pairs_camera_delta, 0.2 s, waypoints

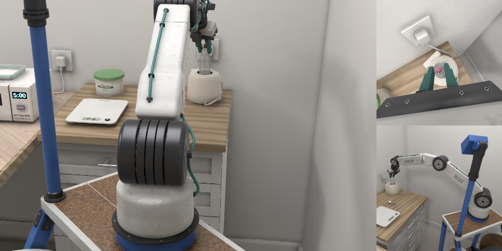R 60 -276 1864, 21 59 78, 91 16 -37, 25. Camera 665, 1 -92 -39

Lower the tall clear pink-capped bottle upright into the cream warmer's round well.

position x=+0 y=+15 z=+6 grip=-3
